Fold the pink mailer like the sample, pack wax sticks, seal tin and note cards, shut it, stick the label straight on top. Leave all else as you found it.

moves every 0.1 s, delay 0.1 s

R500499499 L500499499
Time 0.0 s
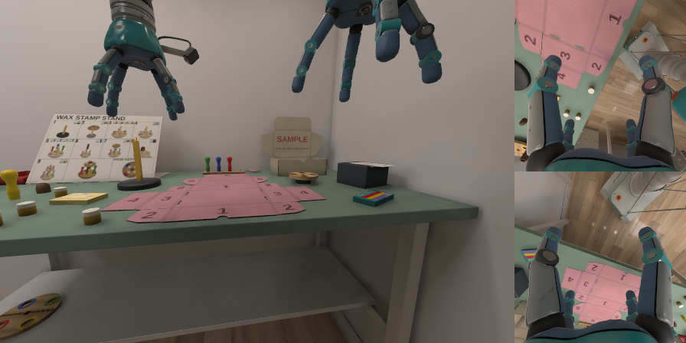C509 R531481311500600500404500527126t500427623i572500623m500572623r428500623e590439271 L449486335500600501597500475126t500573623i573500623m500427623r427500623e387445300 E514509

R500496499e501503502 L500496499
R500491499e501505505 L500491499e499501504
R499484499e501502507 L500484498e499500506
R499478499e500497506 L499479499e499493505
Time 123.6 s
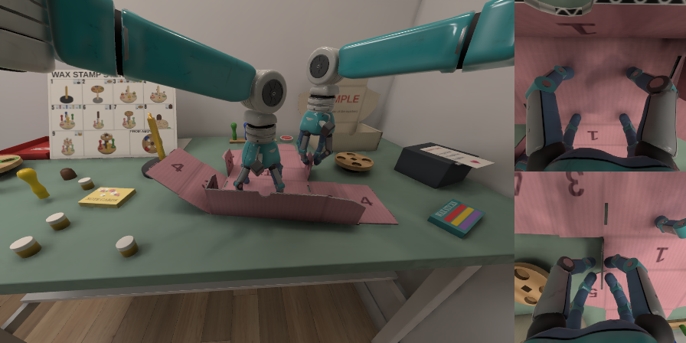C529 R537553360499600500438500578022t500483623i516500623m500518623r484500623e579490302 L501563338500600502423501436095t500554623i554500623m500446623r446500623e446490296 E497530

Rt500504500i495500500m500495500r505500500
Rt500504500i495500500m500495500r506500500
Rt500504500i495500500m500495500r506500500 Li509500500
Rt500504500i494500499m500495500r506500499
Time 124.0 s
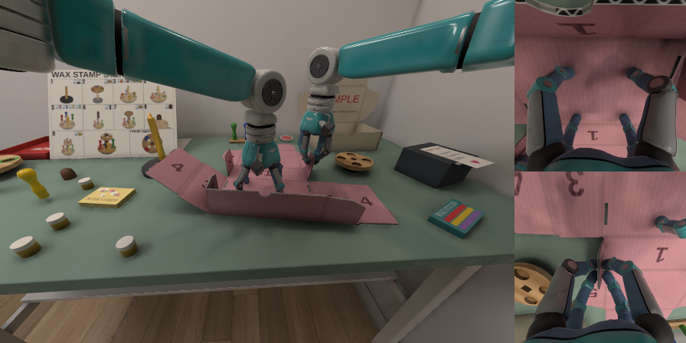C529 R537553360499600500438500578012t500487623i511500624m500513623r489500624e579490302 L501563338500600502423501436095t500554623i554500624m500445623r446500623e446490296 E497530

Rt500504500i499500499m500495500r501500499
Rt500501500i497500499m500498499r504500498
Rt500504497i490500495m500492495r511500494
Rt500508494i484500491m500486491r517500490
Rt500511493i481500488m500483489r520500488
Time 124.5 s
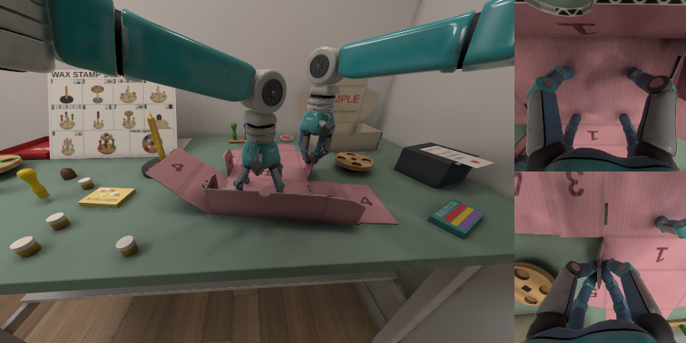C529 R537553360499600500438500578005t500491623i509500624m500509623r491500624e579490302 L501563338500600502423501436095t500554623i554500623m500445623r446500623e446490296 E497530

Ri482500489m500484490
Rt500509495m500485491r518500489 Li510500499
hold
hold
hold
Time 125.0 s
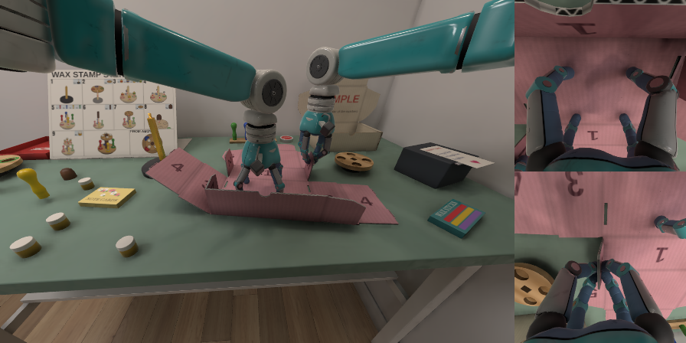C529 R537553360499600500438500578003t500492622i508500623m500508623r492500623e579490302 L501563338500600502423501436095t500554623i554500623m500445623r446500623e446490296 E497530

hold
R500498498501500499500
R499495494503500498500 Lm500501500r487500499
R498494489504500499500
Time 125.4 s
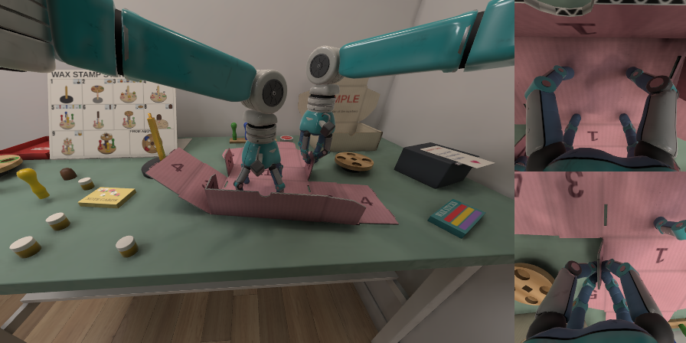C530 R537553359500600501438499578003t500492622i508500623m500508623r492500623e580490302 L501563338500600502423501436095t500554623i554500623m500445623r446500623e446490296 E497530

R498494487503500500500
R498495485503500500500
R497496483503500499500
R496498482503499499500
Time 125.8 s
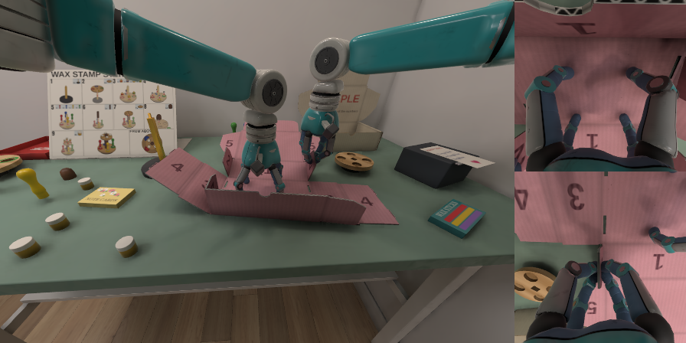C530 R536551353501600508438494578003t500491622i508500623m500508622r492500623e587489300 L501563338500600502423501437095t500554623i554500623m500445623r446500623e446489295 E497530

R496500483503499500500
R497501485502500500500 Li509500500
R498502487502500500500
R498502491
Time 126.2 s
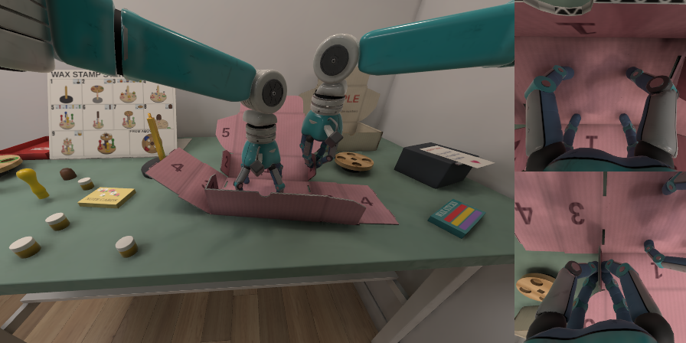C530 R535550348503599515438490577003t500491622i507500623m500508622r492500623e592489299 L501563338500600502423501437095t500554623i554500623m500446623r446500623e446490296 E497530

hold
hold
hold
R499503497t500517488i474500480m500475482r528500479
R498507494499500500500t500526479i464500464m500465467r538500463 Li509500500
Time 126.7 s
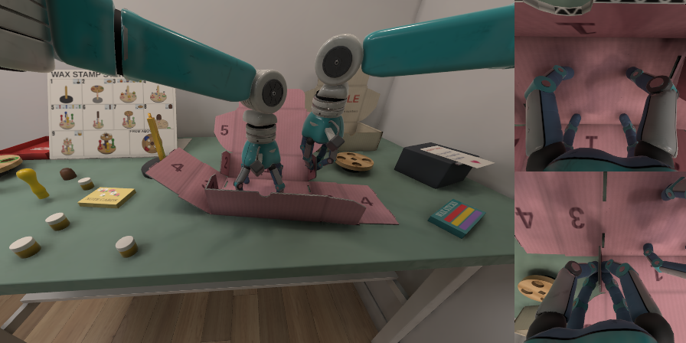C530 R535551346503599516438489577003t500491622i507500623m500508622r492500623e593489299 L501563338500600502423501437095t500554623i554500623m500446623r446500623e446490296 E497530

R498511492500500500500t500528476i462500459m500463462r540500457 Li509500501r486500499
R499514490500500500500i462500458 L499517498498500500500
R498515488500500500500
R498515488500499499500
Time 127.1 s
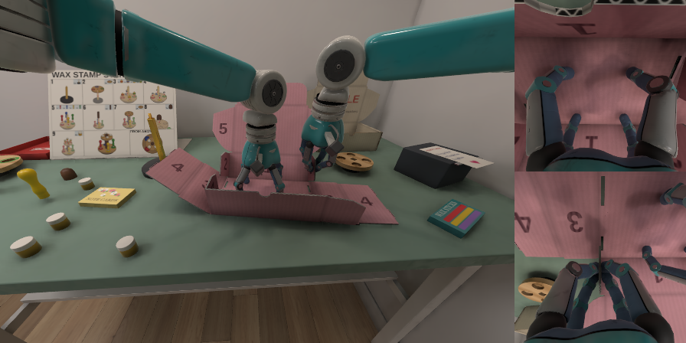C529 R534552345502598519438486577001t500493622i507500623m500507622r493500623e594490298 L501563338500600502423501437095t500554623i554500623m500446623r445500623e446490296 E497530

R498516488499499499500i462500458m500463461 Lr487500499
R497516488499499500500 Li511500500
R497514490499499500500 L499518499
R497513491498499500500 Lr488500499
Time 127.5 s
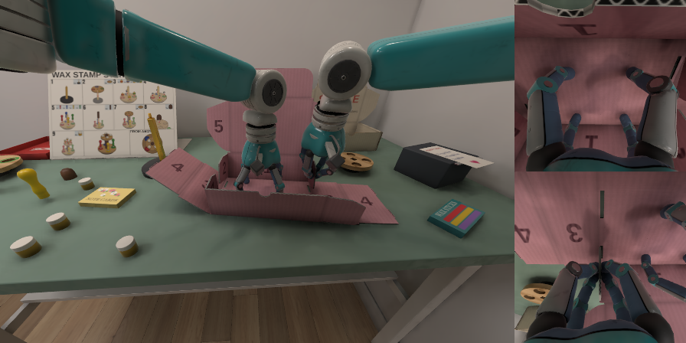C529 R534554341503597523438484577001t500493622i507500623m500507621r493500623e596492297 L501563338500600501423501437095t500554623i553500624m500446623r445500623e446490296 E497530

R497512493497499500500
R498510495497499500500 Li512500499
R498510496
R498510497
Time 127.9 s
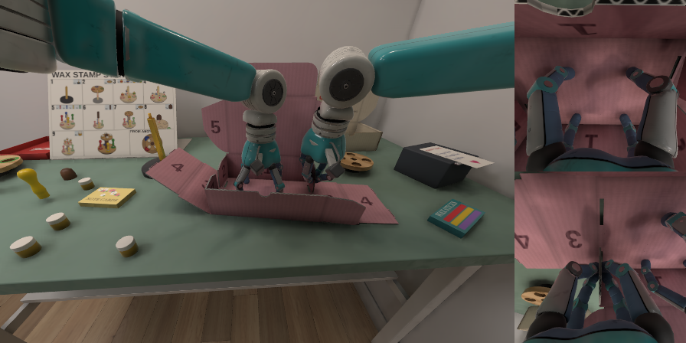C529 R533556340504596527438481576001t500493622i507500623m500507621r492500623e596493297 L501563338500600501423501437095t500554623i553500624m500446623r445500623e446490296 E497530

R498510497
hold
Li512500499
Lr489500500
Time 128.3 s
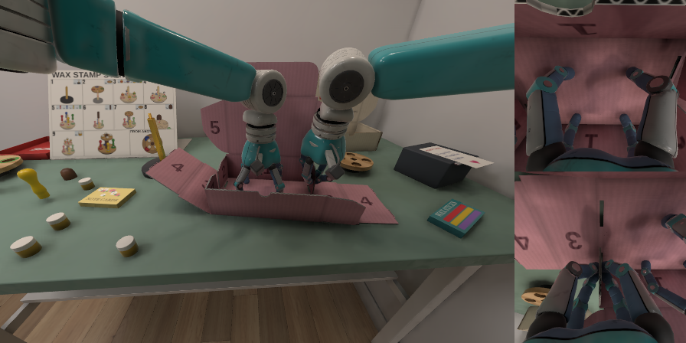C529 R533556339504596527438481576001t500493622i507500623m500507621r492500623e596493297 L501563339500600501423501437095t500554623i554500623m500446623r445500623e446490296 E497530

hold
R498510498 L500499501499500500500t500492500i495500500m500509500r505500500
R498511498 L499498500t500488500i489500500m500512500r511500500
L498487500i489500500m500512500r511500500
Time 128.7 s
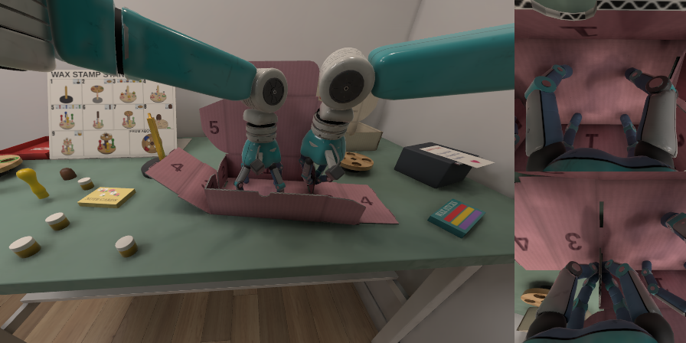C530 R533556339504596526438482576001t500493621i507500623m500507621r492500623e596493296 L501562338500600501423500437087t500550623i555500623m500450623r445500623e446489295 E497530

L499468498499501500500t500493500i489500500m500511500r512500500
L495457500500504500500i490500500m500505500r511500500
L490461500500509500500t500497501i495500500m500505500r505500500
L483468500499513500500t500496500i495500500r505500500
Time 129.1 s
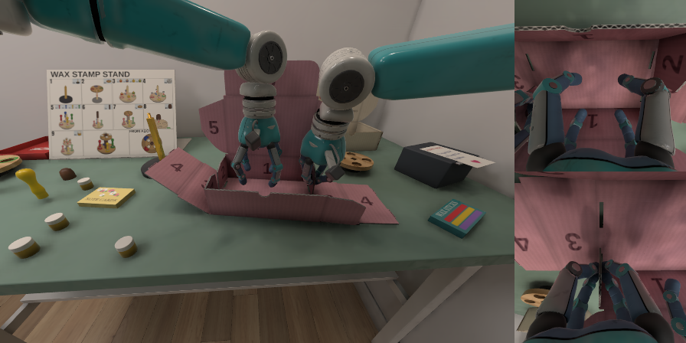C530 R533556339504596526438482576001t500493621i507500623m500507621r492500623e596493296 L499549337500600501420500440067t500541623i541500623m500461623r460500623e441483297 E497530

L480472499499516500500t500497500i495500499m500505499r505500499e477480503
L478475498499518500500t500489498i482500496m500517496r518500496
L478476499499518500500t500496499i494500499m500506499r506500499
L478476499499518500500t500501500i503500501m500496501r497500501
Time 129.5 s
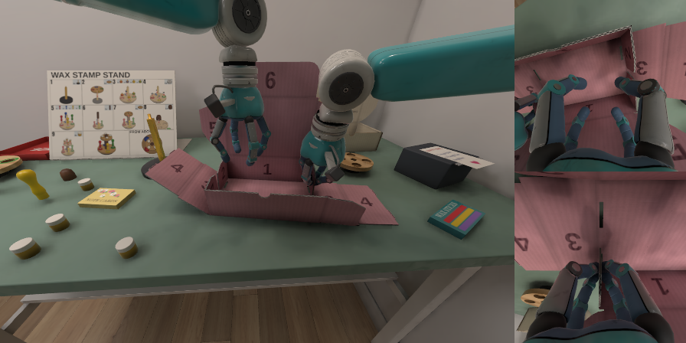C530 R533557339504596526438482576001t500493621i507500623m500507621r492500623e596494296 L491538336500600500408500461049t500533622i530500622m500471621r470500622e431475299 E497530

R499510499 L478476499499518500500t500504501
L478481499500518499500
L478488501500517498500
L478494502500517497500
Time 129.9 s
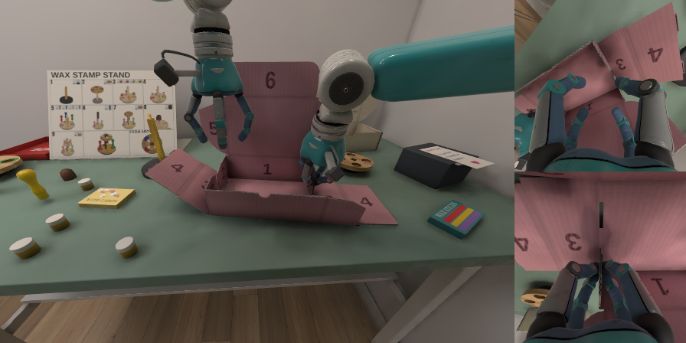C530 R533557339504596526438482576001t500493621i507500623m500507621r492500623e596494296 L481528336500600500401500488058t500536623i536500623m500464623r464500623e421470298 E497530

L478498503501517497500
L478499503501518497500
L478498503501518496500
L478499503501517496500e477500494
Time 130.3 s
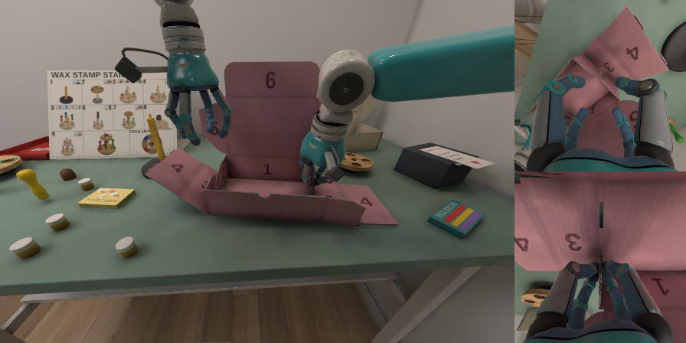C530 R533557339504596526438482576001t500493621i507500623m500507621r492500623e596494296 L472527337505600500401505514059t500536623i536500623m500464623r464500623e411470297 E497530

L477499504501517496500e480500494
R499510499 L478499503500518497500e481502494
L478499503501518497500e481503493
L476502504501517495500e479504491
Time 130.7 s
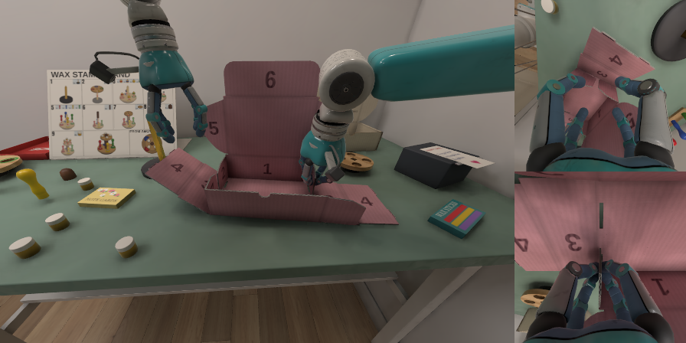C530 R533557338504596526438482576001t500493621i507500623m500507621r492500623e596493296 L462526338510600499409509540059t500536623i536500623m500464623r464500623e401470294 E497530

L473507505501516493500
L470513506502515492500
L469517506503514491500
L468520507503514489500
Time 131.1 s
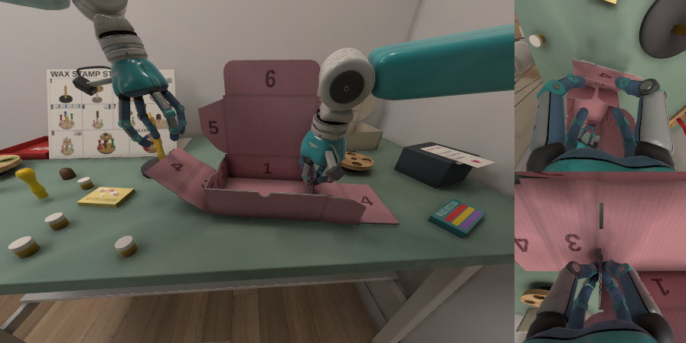C530 R533557338504596526438482576001t500493621i507500623m500507621r492500623e596493296 L452529339518598498420516558059t500536623i536500623m500464623r464500623e391473289 E497530

L467521507503514489500
L471518506503513491500
L478513505502510493500
L487508504501506495500
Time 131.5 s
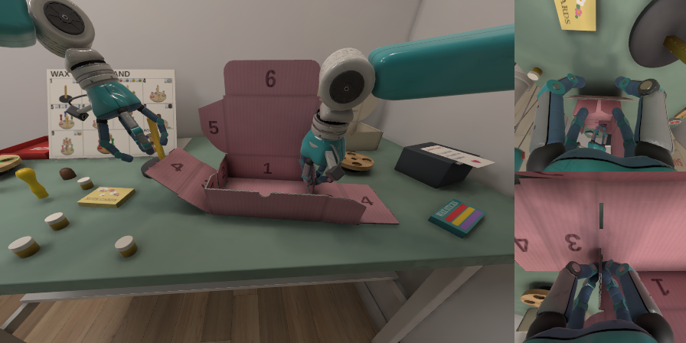C530 R533557338504596526438482576001t500493621i507500623m500507621r492500623e596493296 L438538342534594497439525575059t500536623i536500623m500464623r464500623e382481283 E497530

L494504502
hold
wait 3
L500500502
L500500503
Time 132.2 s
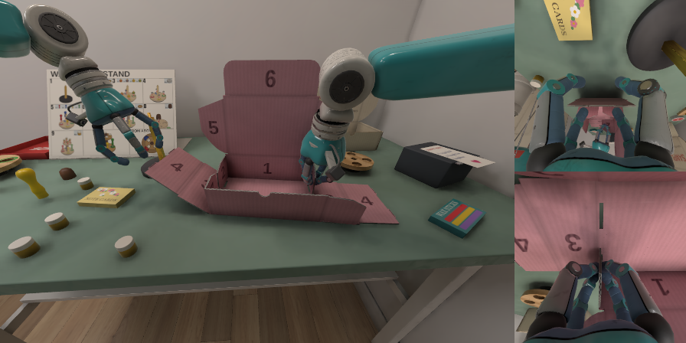C530 R533557338504596526438482576001t500493621i507500623m500507621r492500623e596493296 L435540343537593496442526577059t500536623i536500623m500464623r464500623e381484282 E497530

hold
hold
hold
L502510501
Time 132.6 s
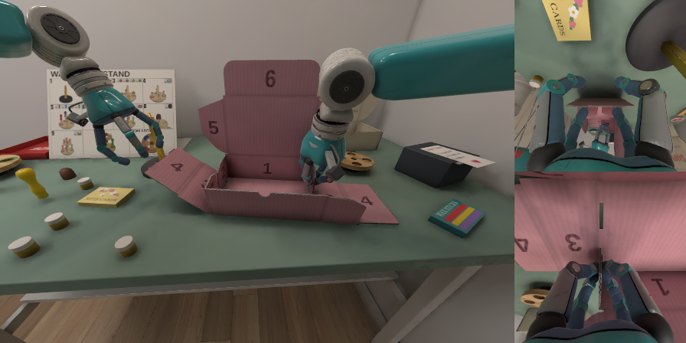C530 R533557338504596526438482576001t500493621i507500623m500507621r492500623e596493296 L435540343536593496442526577059t500536623i536500623m500464623r464500623e381484282 E497530

L503520501
L505524500e505510502
R499510499 L508522500e506508503
L515508500500500501500
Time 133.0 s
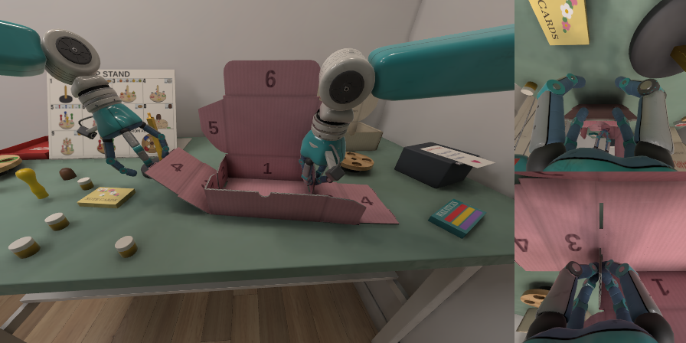C530 R533557338504597526438482576001t500493621i507500623m500507621r492500623e596493296 L437548343536593496442526577059t500536623i536500623m500464623r464500623e383487283 E497530

L524494499500501503500
L528487498501501505500
L529487497500500507500
L529487498500500509500
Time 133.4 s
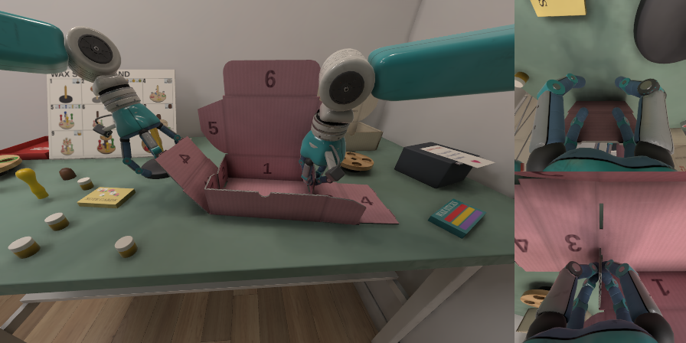C530 R533557338504596526438482576001t500493621i507500623m500507621r492500623e596493296 L446547342533594496442523578059t500536623i536500623m500464623r464500623e387486286 E497530

L530488499501500511500
L531490498501500512500
L531493498501500512500
L531495498501500512500r499500500e536488515
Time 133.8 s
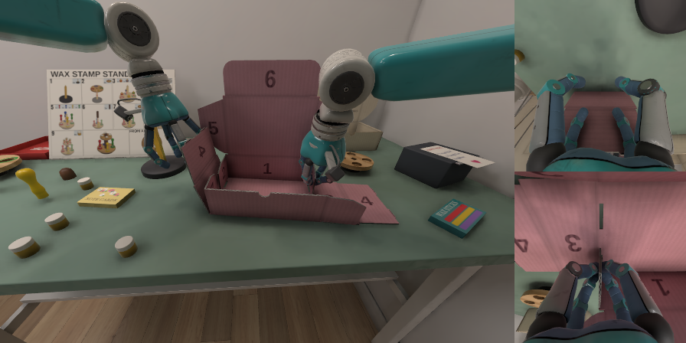C530 R533557338504596526438482576001t500493621i507500623m500507621r492500623e596493296 L458542341518598498439513578059t500536623i536500623m500464623r464500623e397481292 E497530

L530497498501500511500
L527499498501500508500
L525501498500500505500
L522504500
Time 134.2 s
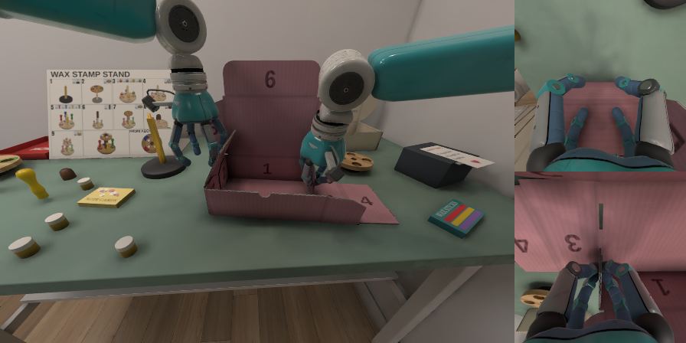C530 R533557338504596526438482576001t500493621i507500623m500507621r492500623e596494296 L470541340502600500437501578059t500536623i536500623m500464623r465500623e412478297 E497530

L520507502500501501500r495500500
L516512503m500497501r494500501
L512515504m500496501r493500501
L507519505m500496501r493500501
